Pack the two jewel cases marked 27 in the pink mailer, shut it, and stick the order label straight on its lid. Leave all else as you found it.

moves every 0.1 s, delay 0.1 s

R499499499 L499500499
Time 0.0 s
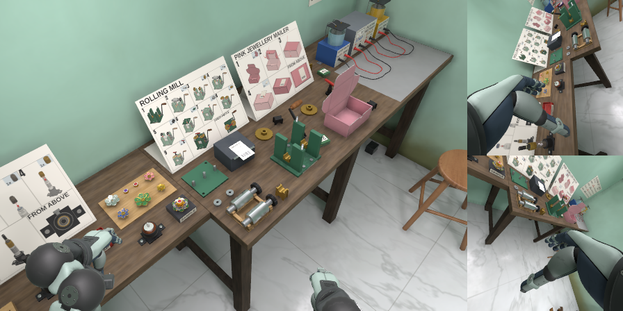C546 R539693324500600500511500599081t513490603i518589604m503590605r489590602e506667249 L425674339500600500489500401080t513510603i518411604m503411605r489410602e419671267

R499498499 L499498499
R500495499e501496501 L499495499e500496501
R500490499e500491501 L500490498e500491501
R499485499e499486501 L499486498e500486501
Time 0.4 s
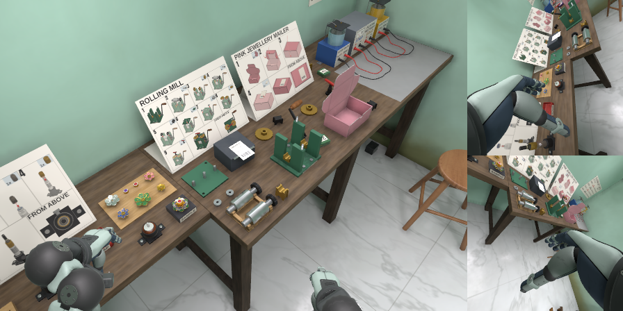C546 R539691324500600499511501599081t513490603i518589604m503590605r489590602e507665249 L425672339500600500489500401080t513510603i518411604m503411605r489410602e419669267

R499481499e499482501 L499482499e500483502
R499478499e501479501 L499478499e500480502
R500474499e504479501 L500474499e501479501
R500473499e505479501 L500473499e501479501
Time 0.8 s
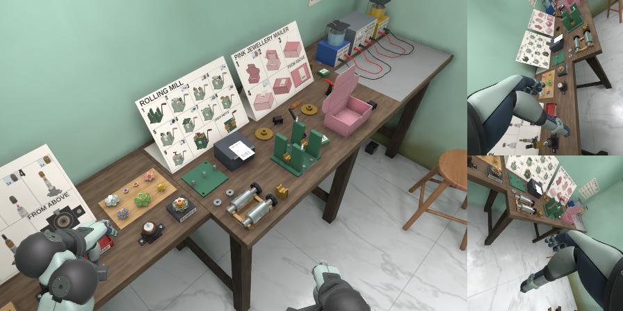C546 R539681324500600499511501599081t513490603i518589604m503590605r489590602e507656249 L425663339500600500489500401080t513510603i518411604m503411605r489410602e419661267

R500475499e504479500 L500475499e500479501
R499478499e502479500 L499478499e500480502
R499478499e501480501 L499478499e500480502
R499479499e499480502 L499480499e500480502
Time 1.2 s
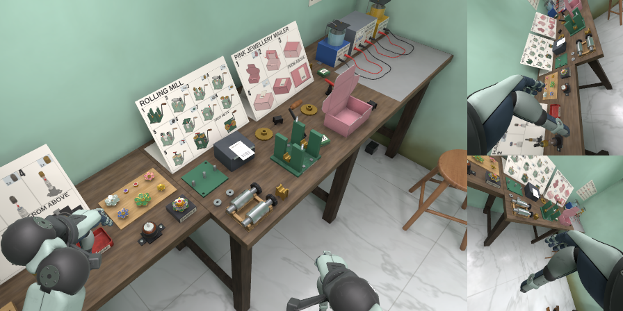C546 R539671324500600499511501599081t513490603i518589604m503590605r489590602e508647249 L425653339500600500489500401080t513510603i518411604m503411605r489410602e419651267

R499479499e499479502 L499479499e500479501
R499478498e500479501 L499478499e500479501
R500479498e500479501 L499478498e500479501
R500478499e501479501 L499478498e500480501
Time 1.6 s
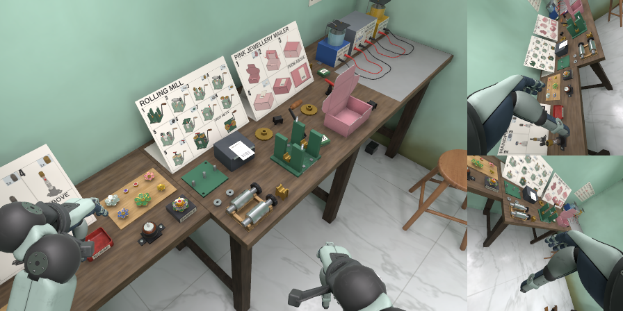C546 R539663324500600499511501599081t513490603i518589604m503590605r489590602e508638249 L425644339500600500489500401080t513510603i518411604m503411605r489410602e419642267

R499477499e502479501 L500478499e500480502
R499478499e501480501 L500479499e500480502
R499480499e499480502 L499480499e500480502
R499479499e500480502 L499479499e500480502
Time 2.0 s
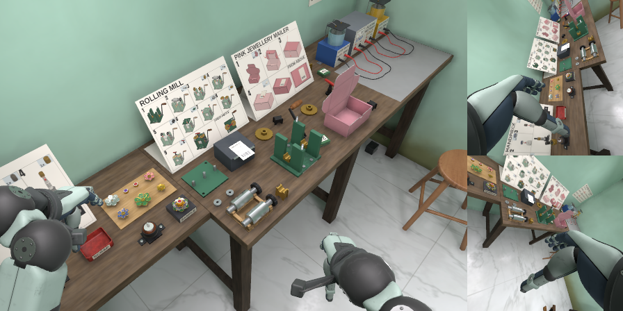C546 R539653324500600499511501599081t513490603i518589604m503590605r489590602e508629249 L426634339500600500489500401080t513510603i518411604m503411605r489410602e419633267

R499478499e501479501 L499479499e500480502
R500478499e501479501 L499479498e500479501
R500477498e501479501 L499477498e500479501
R499479498e500479501 L499478498e500479501
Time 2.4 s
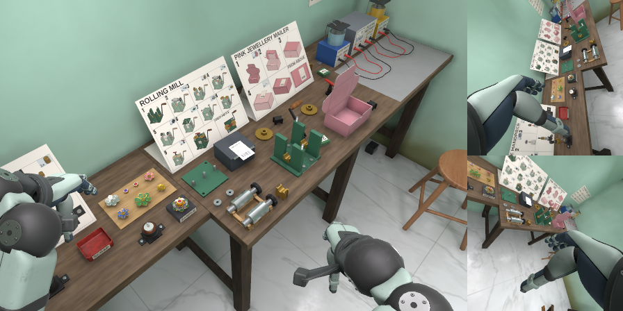C546 R539644324500600499511501599081t513490603i518589604m503590605r489590602e508620249 L425625339500600500489500401080t513510603i518411604m503411605r489410602e419624267

R499479499e500480501 L499479499e500480502
R499479499e500480502 L499480499e500480502
R499478499e501480502 L499479499e500480502
R499479499e500480501 L500479499e500480501
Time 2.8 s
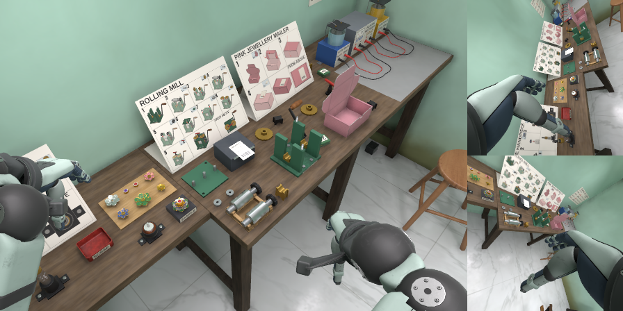C546 R539635324500600499511501599081t513490603i518589604m503590605r489590602e508611249 L425616339500600500489500401080t513510603i518411604m503411605r489410602e419615267

R500480499e499480501 L499480498e500480501
R500483498e496480502 L499483498e499480502
R499487498e495484503 L499488498e499484502
R499493499e497491502 L499494499e500491502
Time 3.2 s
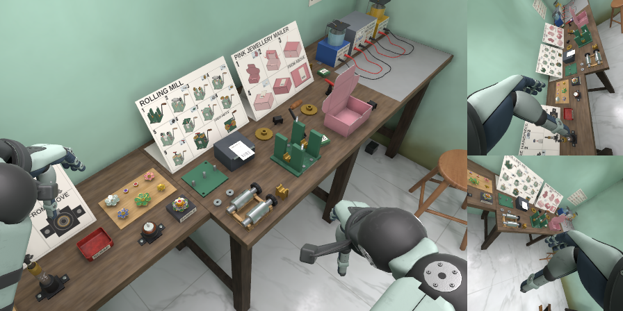C546 R539628324500600500511500599081t513490603i518589604m503590605r489590602e507602249 L426609339500600500489500401080t513510603i518411604m503411605r489410602e419606267

Re500498502
R499499499
L500499498
hold
